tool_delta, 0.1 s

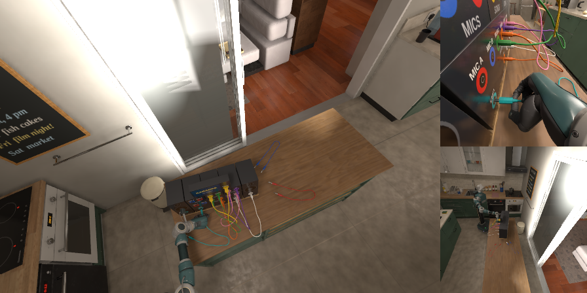R -298 1322 310, -1 83 56, 100 2 -1, 0, tips 14 37 104, 20 48 106, 6 45 62, -10 43 56, -22 42 51. Base. Camera 2213, -12 84 53, 99 14 0

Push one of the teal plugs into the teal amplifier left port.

R510497502501500499500t504505499i501494498m500500501r500499500l501499500
